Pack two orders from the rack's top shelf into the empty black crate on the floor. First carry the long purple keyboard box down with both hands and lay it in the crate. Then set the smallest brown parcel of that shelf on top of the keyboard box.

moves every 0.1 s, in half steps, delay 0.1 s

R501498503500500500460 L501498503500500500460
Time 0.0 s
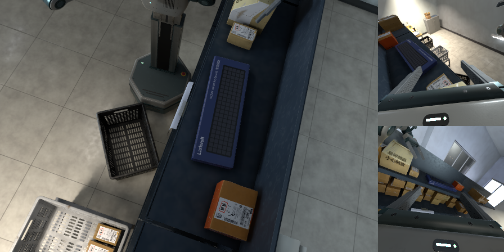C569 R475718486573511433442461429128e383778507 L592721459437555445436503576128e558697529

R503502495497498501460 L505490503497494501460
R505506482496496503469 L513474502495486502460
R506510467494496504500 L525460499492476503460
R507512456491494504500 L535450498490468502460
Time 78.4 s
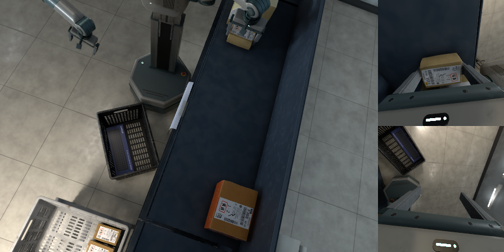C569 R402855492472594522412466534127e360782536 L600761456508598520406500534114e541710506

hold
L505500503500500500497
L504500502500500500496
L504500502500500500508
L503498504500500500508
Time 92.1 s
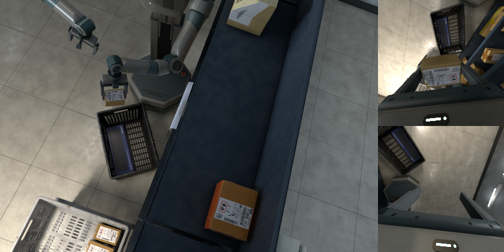C569 R401855492472594522412466534127e360782536 L448880427490597477597515520110e529846470

Le498494499
hold
hold
hold
hold
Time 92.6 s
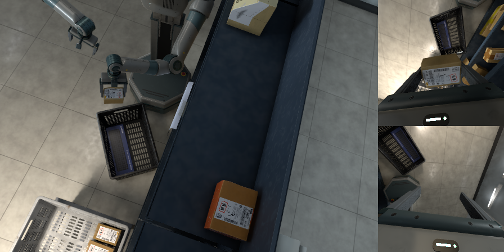C569 R401855492472594522412466534127e360782536 L446880430489597480598515516110e530845469

hold
L502496501
L503496499
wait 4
R504500502 L502500501
R504506502e501514498 L502506501e496506500
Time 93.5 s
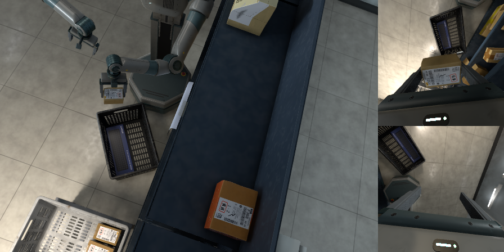C569 R401855492472594522412466534127e360782536 L446880430489597480598514516110e530844469

R504516502e501522498 L503514504e496516500
R501524503e501532498 L503522504e498526499
R501530503e501536498 L504528502e498530499
R504538502e501544498 L504538502e497538501
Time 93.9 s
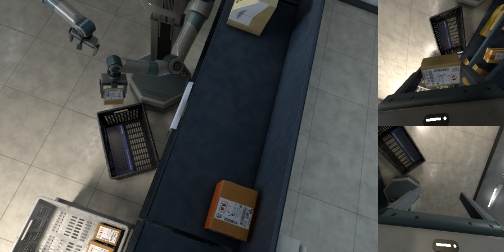C569 R401858492472594522412466534127e360784536 L446882430489597480598515516110e530847469

R504546502e501550498 L504546502e497546501
R504554502e502556496 L504554502e497552501
R504560502e499560497 L502560501e497556501
R504564502e500564496 L502564501e498558504
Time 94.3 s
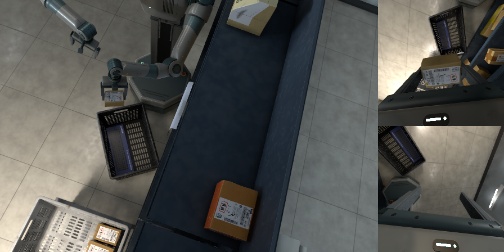C569 R401866492472594522412466534127e360792536 L446891430489597480598514516110e530855469

R504560502e499560497 L503558504e498556504
R504552502e501556498 L503550504e497552501
R502552501e501554498 L503550504e497552501
R504552502e501556498 L504552502e497552501
